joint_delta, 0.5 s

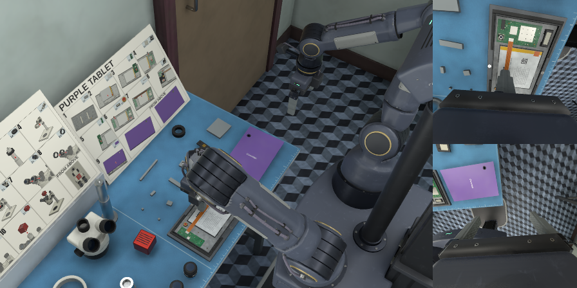R joints 1 -1 6 122 -23 62 17, 322 -239 1012, 0 0 -100, 0 -100 0, 110. L joints 1 40 12 114 -45 40 -40, 412 146 845, 0 0 -100, -100 -5 0, 0. Torso joints 513. Base. Camera -15 768 2161, 31 -51 -80, -84 -55 2

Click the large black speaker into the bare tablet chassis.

L358587459320611585805525 B500500500
